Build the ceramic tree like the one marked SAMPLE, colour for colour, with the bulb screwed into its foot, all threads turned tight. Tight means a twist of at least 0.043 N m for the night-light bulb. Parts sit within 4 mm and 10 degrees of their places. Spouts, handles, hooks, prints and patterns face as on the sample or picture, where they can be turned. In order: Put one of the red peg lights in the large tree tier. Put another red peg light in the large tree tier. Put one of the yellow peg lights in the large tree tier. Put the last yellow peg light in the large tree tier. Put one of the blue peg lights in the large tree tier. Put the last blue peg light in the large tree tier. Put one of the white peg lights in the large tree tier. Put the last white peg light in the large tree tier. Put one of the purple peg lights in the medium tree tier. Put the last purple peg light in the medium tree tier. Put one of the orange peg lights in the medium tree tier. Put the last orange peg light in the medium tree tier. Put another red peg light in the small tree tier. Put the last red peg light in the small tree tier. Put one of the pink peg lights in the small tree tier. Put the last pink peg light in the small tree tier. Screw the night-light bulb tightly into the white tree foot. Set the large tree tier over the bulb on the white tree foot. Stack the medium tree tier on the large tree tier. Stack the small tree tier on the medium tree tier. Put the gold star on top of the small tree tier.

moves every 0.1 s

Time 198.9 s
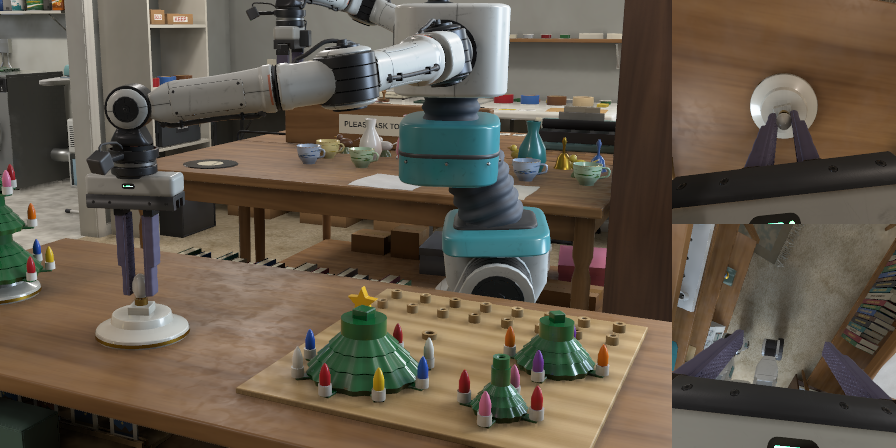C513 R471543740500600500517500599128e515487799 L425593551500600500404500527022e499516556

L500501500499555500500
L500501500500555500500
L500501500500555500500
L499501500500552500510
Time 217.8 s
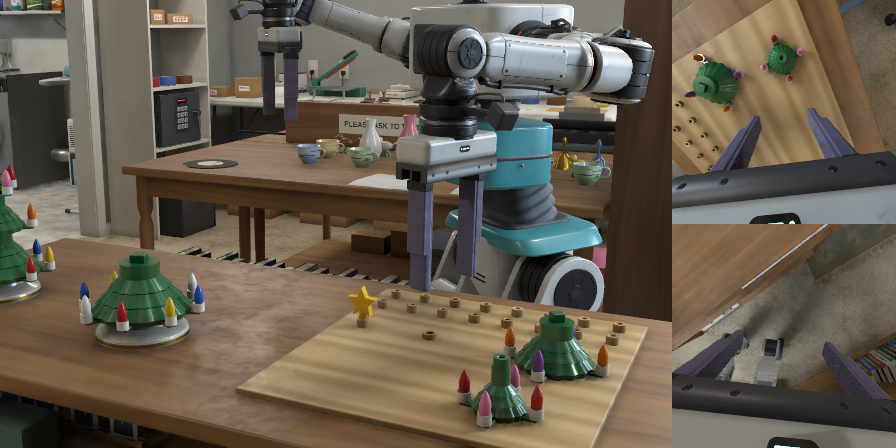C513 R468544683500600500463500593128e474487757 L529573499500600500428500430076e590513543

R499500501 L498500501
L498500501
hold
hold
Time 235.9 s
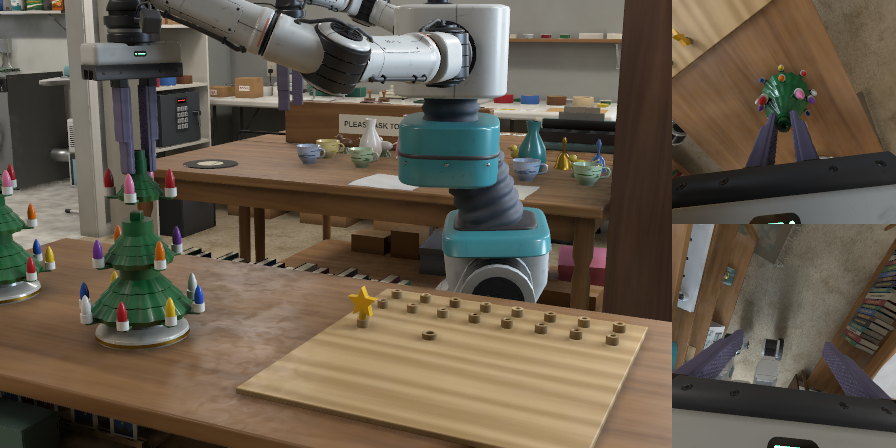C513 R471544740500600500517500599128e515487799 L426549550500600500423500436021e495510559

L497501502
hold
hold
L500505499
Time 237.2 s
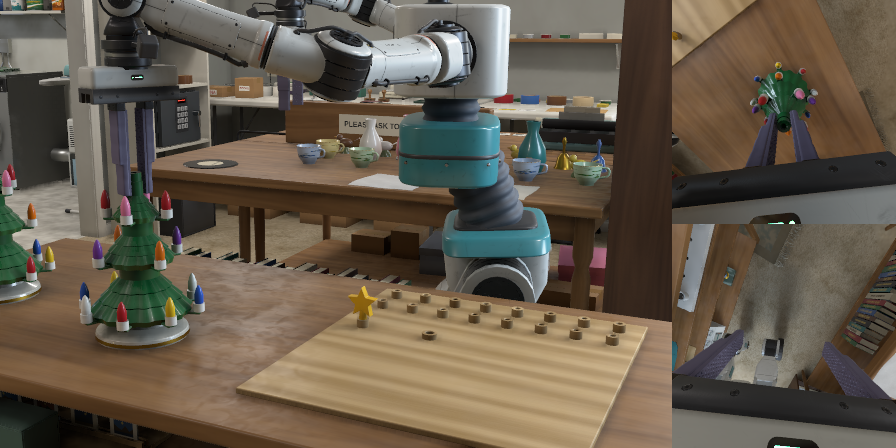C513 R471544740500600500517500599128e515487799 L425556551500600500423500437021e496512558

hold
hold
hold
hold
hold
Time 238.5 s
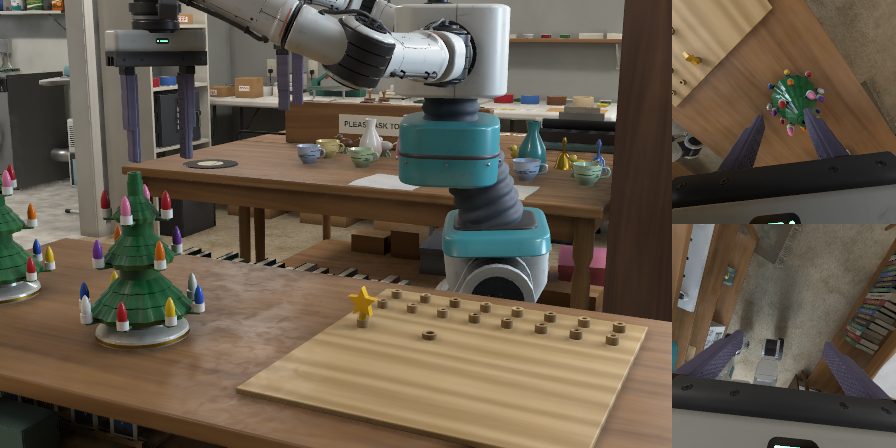C513 R471543740500600500517500599128e515487799 L437545551500600499413499451064e506508553

L544518502501518500500
L544521502501518500500
L545523501501518499500
L544525501501518499500
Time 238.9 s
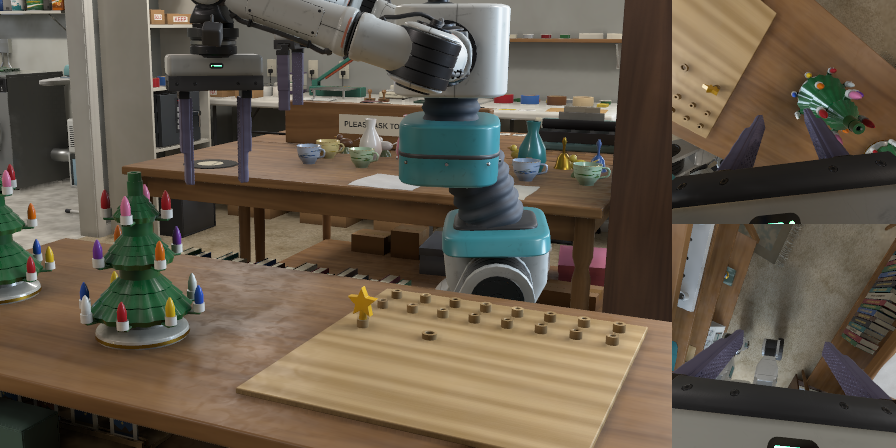C513 R471544740500600500517500599128e515487799 L456554551499600500403499476064e528509545

L544526501500518499500
L544526502500518499500e549498499
L544527502501518500500
L543528501501517500500
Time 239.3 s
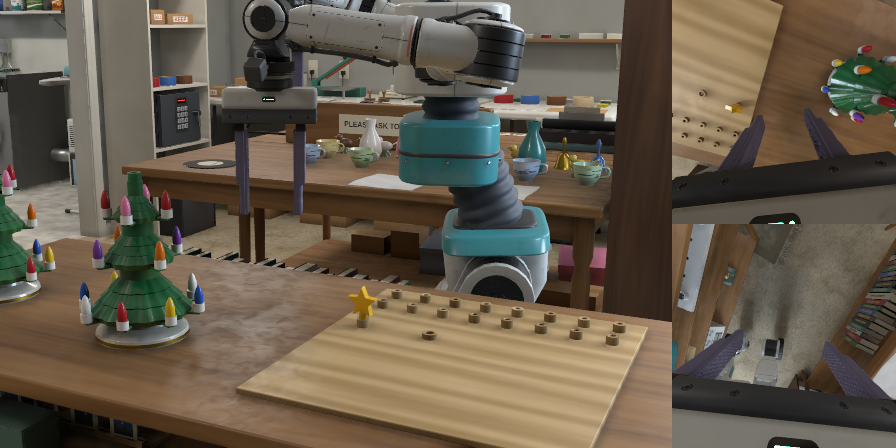C513 R471544740500600500517500599128e515487799 L475565552499600499400499504064e550507545

L543529501501517499500
L542529501501517499500
L542530501500517500500e542498515
L541531501500517500500e539500516
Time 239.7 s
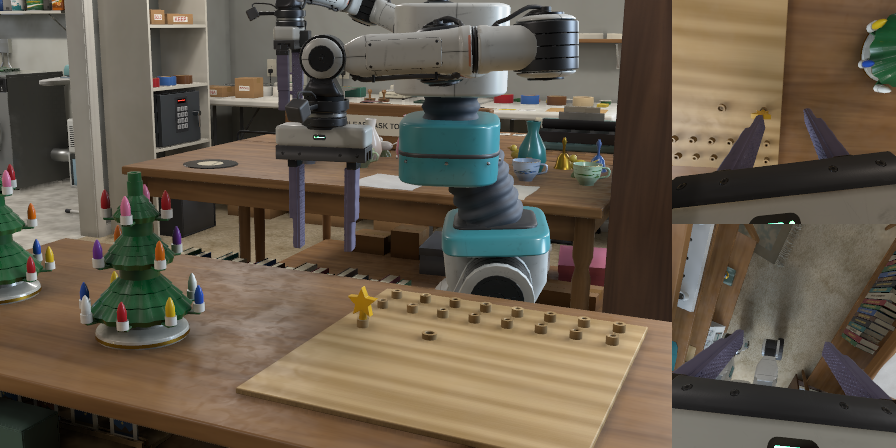C513 R471544740500600500517500599128e515487799 L494578552499600500404499529064e569505550

L535527501500515499500e531499514
L524522500500510500500e519498510
L515515500500506499500e512500506
hold
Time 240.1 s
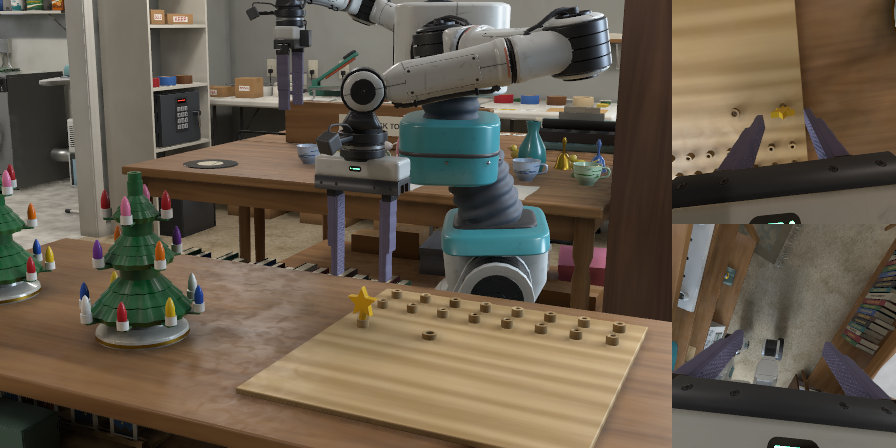C513 R471544740500600500517500599128e515487799 L505588553500600500411500545064e579505555

L501501500
hold
hold
L500508500500501500500
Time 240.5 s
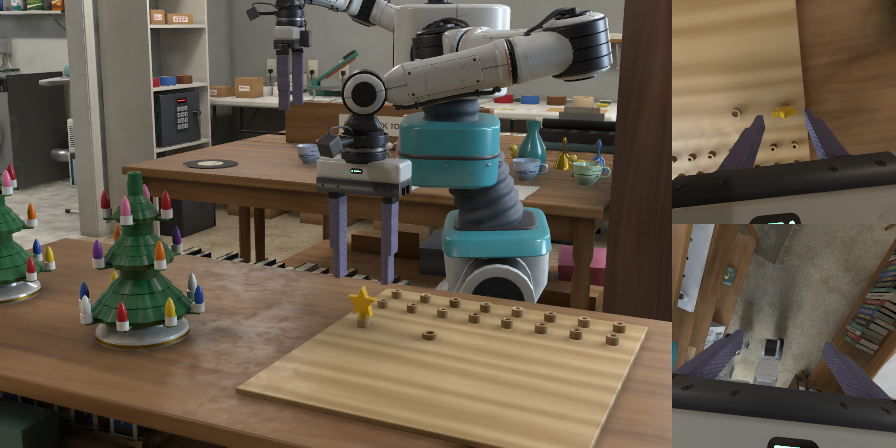C513 R471544740500600500517500599128e515487799 L506588553500600500411500545064e579505555

L500517500
L499521500500501500500
L499519500
L500512500
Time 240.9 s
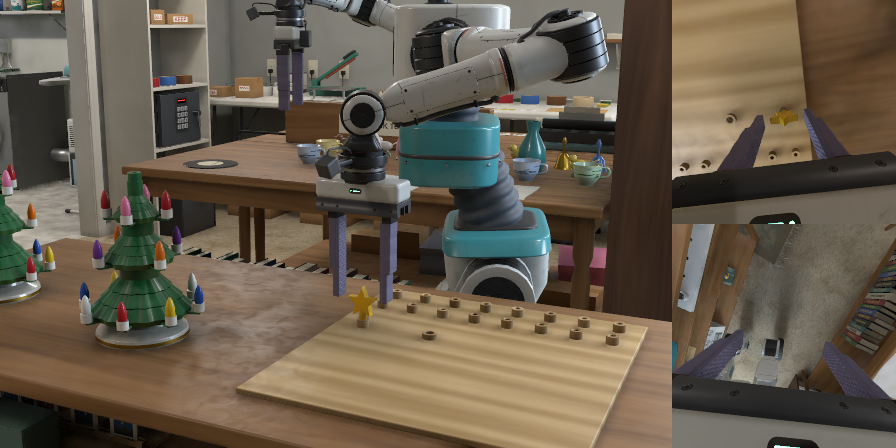C513 R471544740500600500517500599128e515487799 L506596553500600500412500547064e577506554

L500505500
L500502500
hold
hold
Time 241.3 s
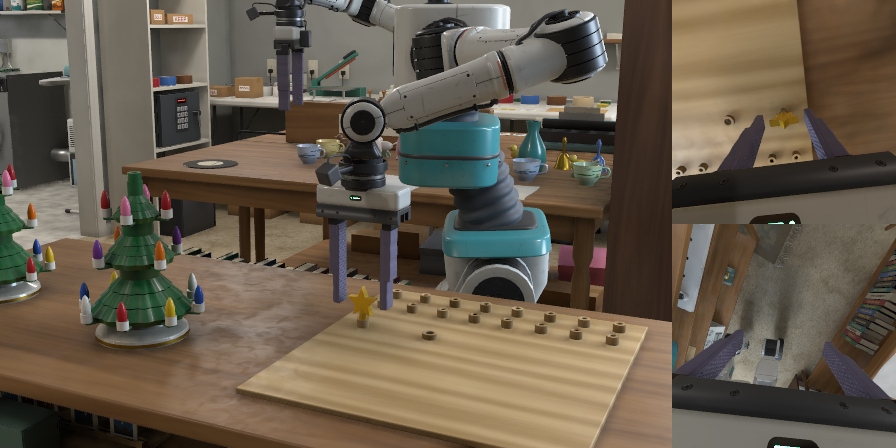C513 R471544740500600500517500599128e515487799 L506598553500600500412500547064e576506553

L500500500500500500476
hold
hold
hold
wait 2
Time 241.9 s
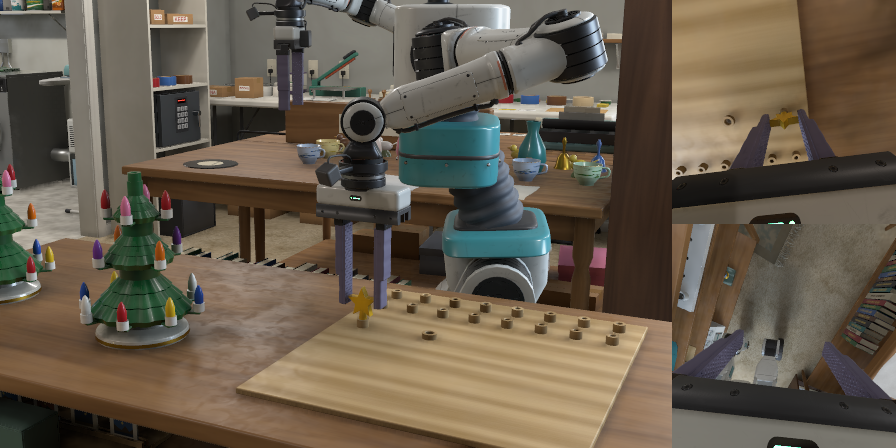C513 R471544740500600500517500599128e515487799 L506598553500600500412500547045e576506553

L500498500
L500488500500500500493e504502502
L498478500500500500504
L488470500500498500500
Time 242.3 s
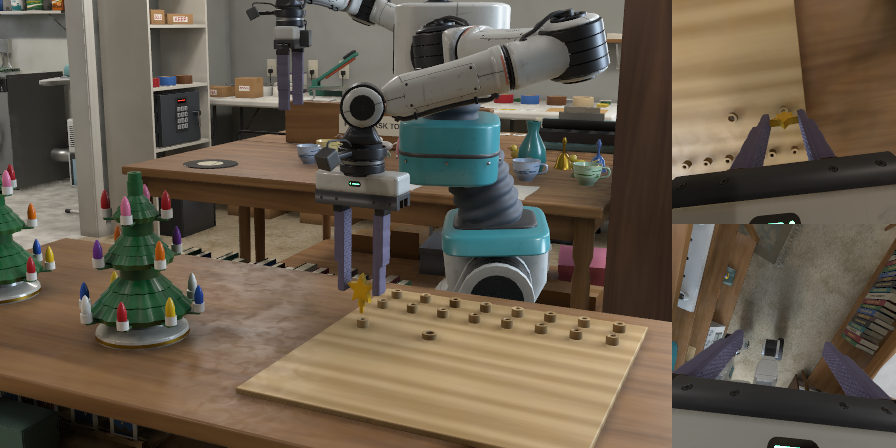C513 R471544740500600500517500599128e515487799 L505591553500600500411500546044e578506554

L476466500500496500500
L465465499500495500500e473502487
L460465499500495500500e464504485
L457466499500494500500e458505485
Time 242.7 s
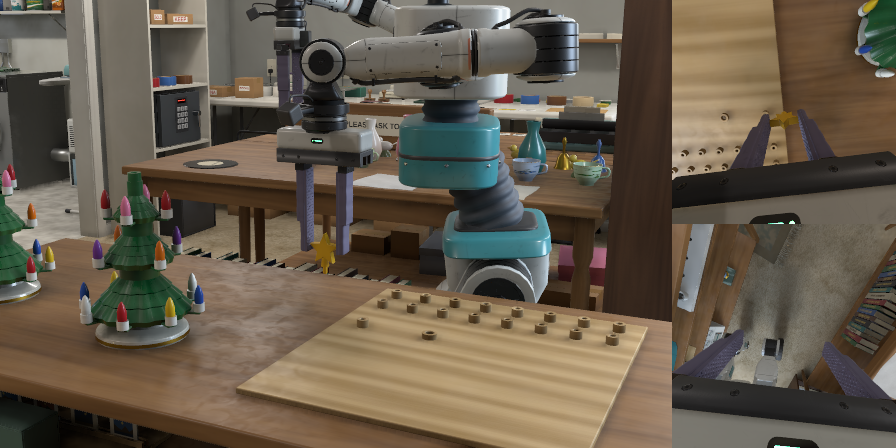C513 R471543740500600500517500599128e515488799 L489576552500600500408500540044e567506549

L455466499500494500500e454502487
L455468499500494500500e452502490
L455468499500493500500e452505493
L455468498500493501500
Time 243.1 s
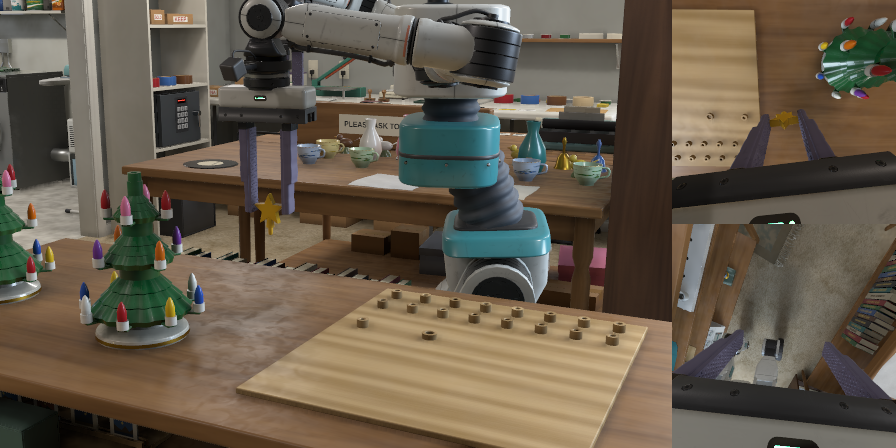C513 R471544740500600500517500599128e515487799 L470561552500600501405500530044e546508545

L455468498499494501500
L454469499499494500500
L455471499499494500500
L463476498499495500500
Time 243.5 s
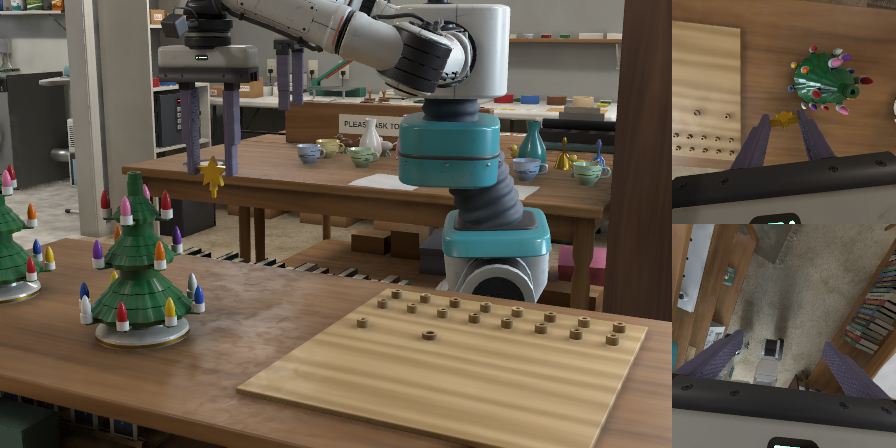C513 R471544740500600500517500599128e515487799 L450548551501600501402501521044e522509547

L471482499499496501500
Re500500500 L474484499500496501500e473490510
L470482499500496500500e470482514
L460477498499494501500e460477521
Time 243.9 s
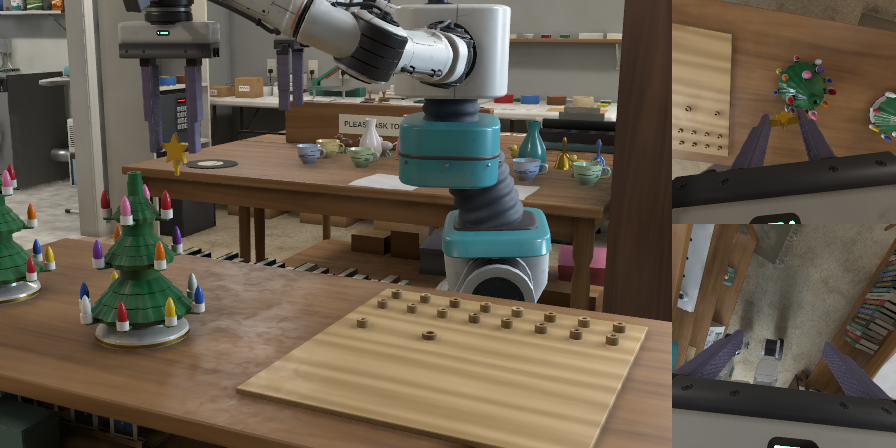C513 R471544740500600500517500599128e515487799 L438540551501600501401501515044e507505552

L458479498499494501500e461476525
L466488499499496501500e468483523
L479496499499497501500
L491501499
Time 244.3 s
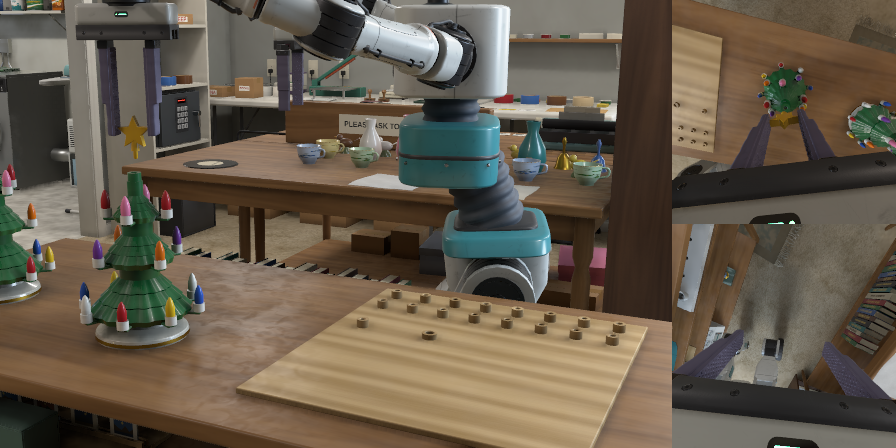C513 R471544740500600500517500599128e515487799 L425535551500600501400500508044e493498562

hold
hold
hold
L499506500
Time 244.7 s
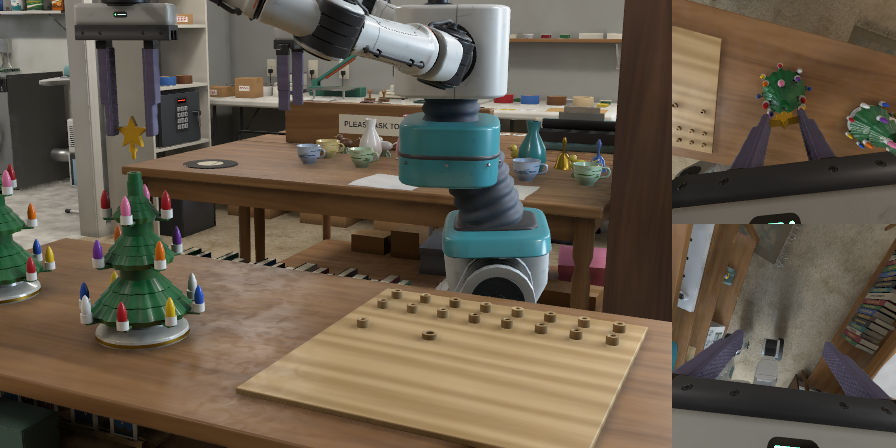C513 R471544740500600500517500599128e515487799 L425536551500600500400500509044e493498562

L499511499
L500513499
L500513500
L500511501
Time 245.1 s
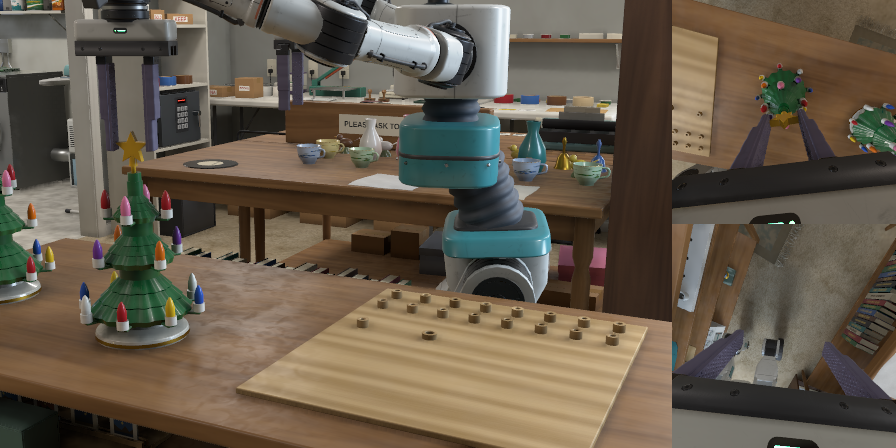C513 R471544740500600500517500599128e515487799 L425541550500600500400500509044e494500561

L500509500
L500505500
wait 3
L500501500500500500526
hold
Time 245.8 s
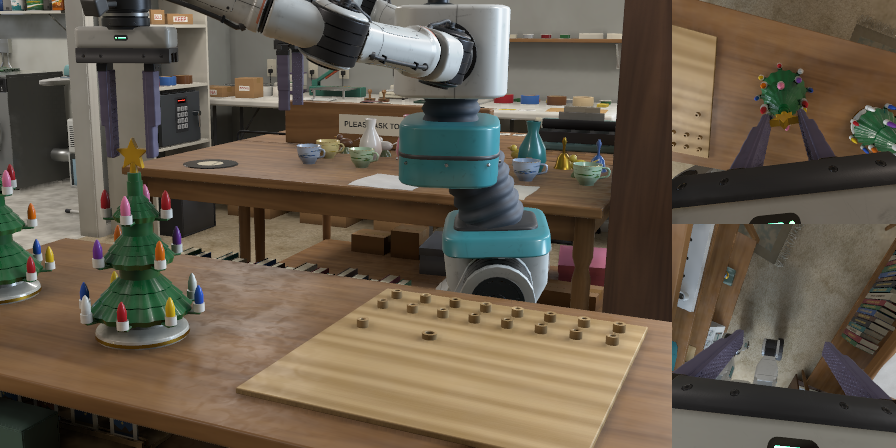C513 R471544740500600500517500599128e515487799 L425543551500600500400500509044e495501560

hold
hold
hold
hold
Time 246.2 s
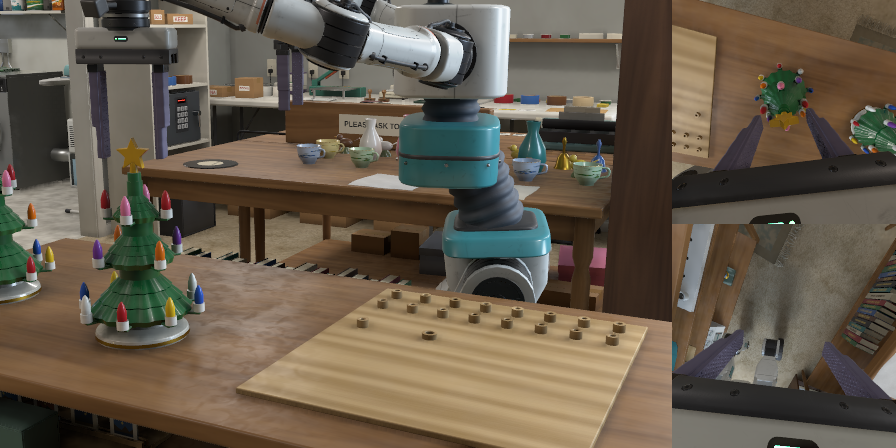C513 R471544740500600500517500599128e515487799 L425543551500600500400500509070e495502560

L500494500
L500484500
L501474501
L505467504e497481505
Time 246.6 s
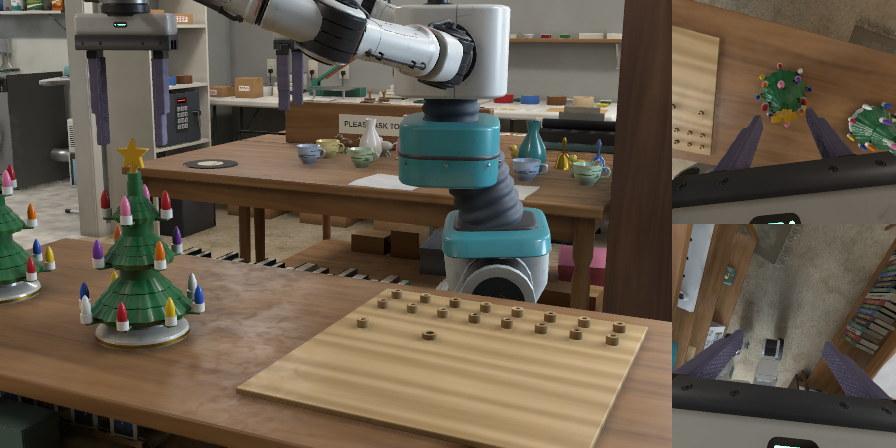C513 R471544740500600500517500599128e515487799 L425537551500600500400500509070e494499561

L515468510e512478496
L530478518e531483483
L541490523e541493477
L543497526e540497480
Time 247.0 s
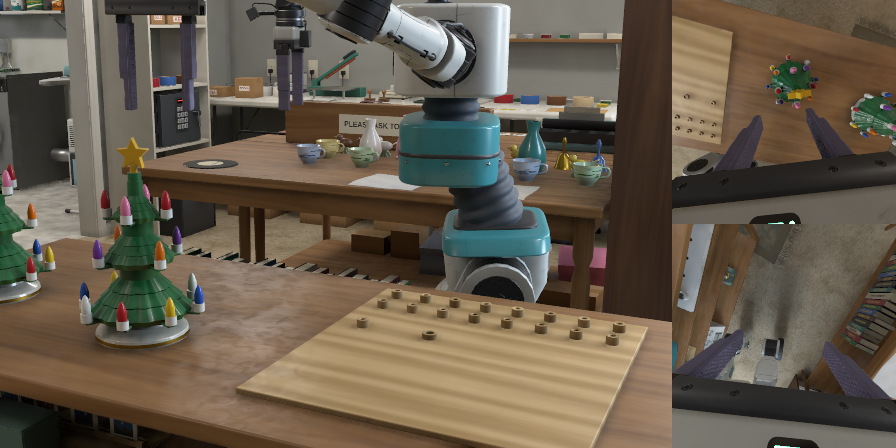C513 R471544740500600500517500599128e515487799 L436527557499600499400499509070e505492556

L539501525e532500485
L531504520e524504489
L521505513e516504493
L510503506e507503497
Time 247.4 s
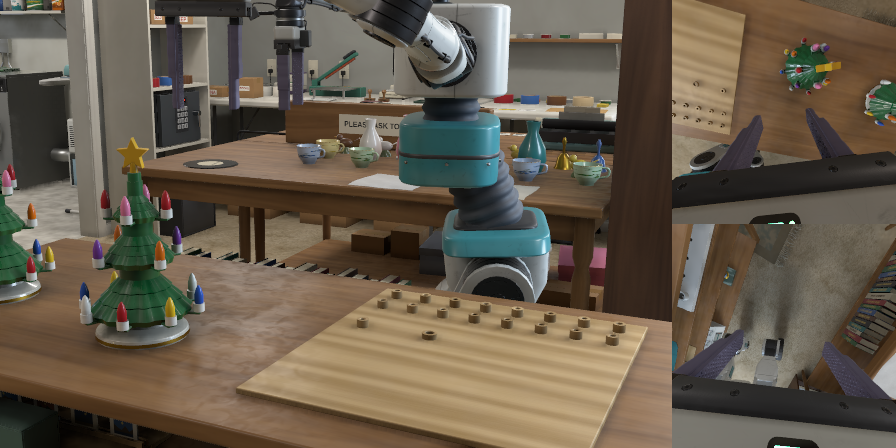C513 R471544740500600500517500599128e515487799 L450528566499600500400499509070e516493550

hold
hold
hold
hold
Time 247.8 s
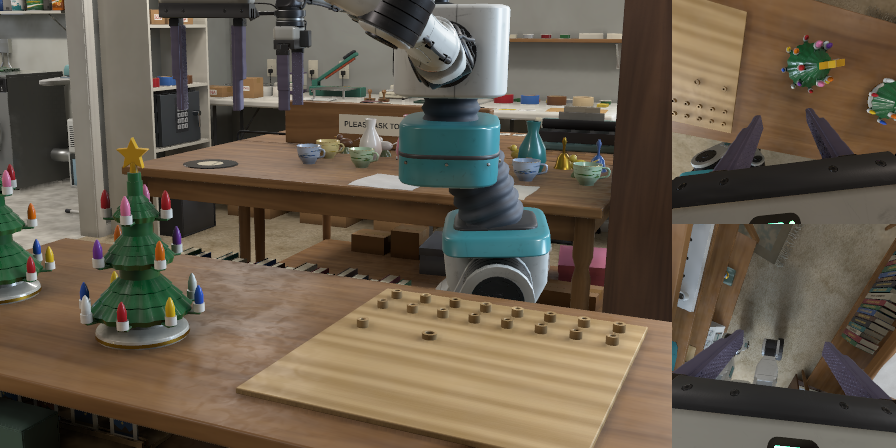C513 R471544740500600500517500599128e515487799 L450528566500600500400500509070e516494550

hold
hold
hold
hold
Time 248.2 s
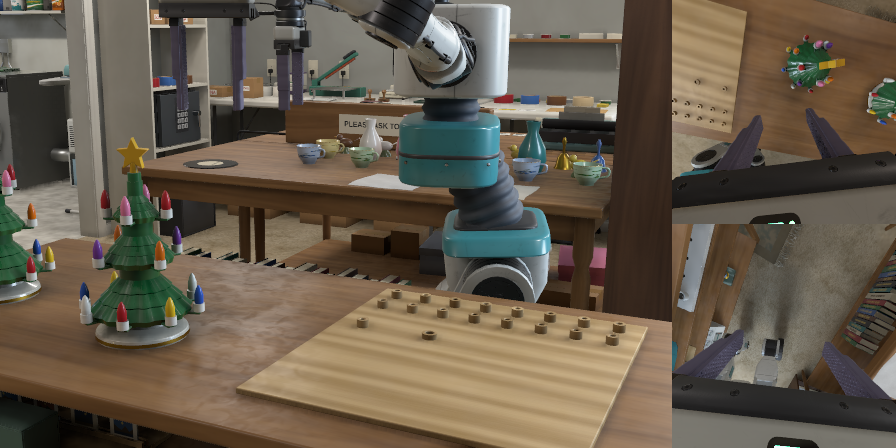C513 R471544740500600500517500599128e515487799 L450528566500600500400500509070e516494550

hold
hold
hold
hold
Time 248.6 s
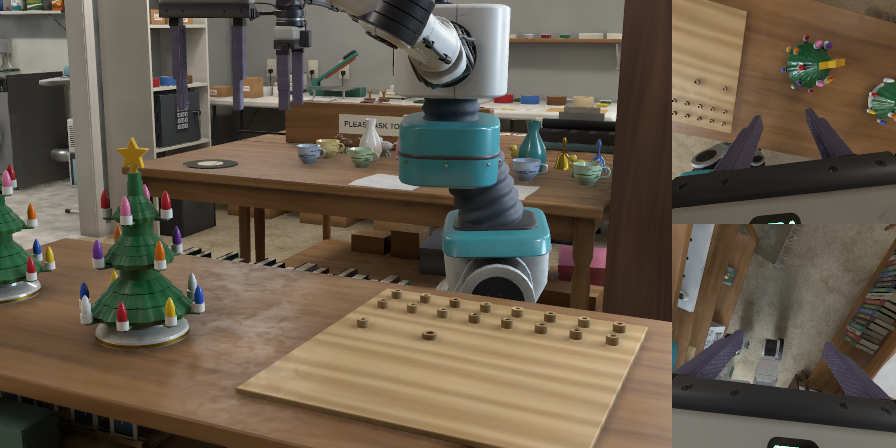C513 R471544740500600500517500599128e515487799 L450528566500600500400500509070e516494550

done
